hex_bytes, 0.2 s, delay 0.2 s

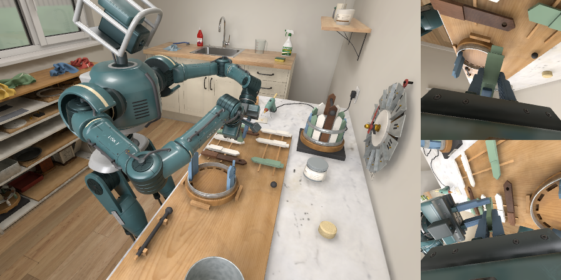R 108 445 779, 23 76 60, -28 65 -71, 7. L 120 469 810, -24 76 -60, 93 0 -37, 30. Base. Camera 1501, 1 53 85, 100 -2 0

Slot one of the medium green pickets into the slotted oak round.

800800800800800800FFE8008008008008008009B8800800800
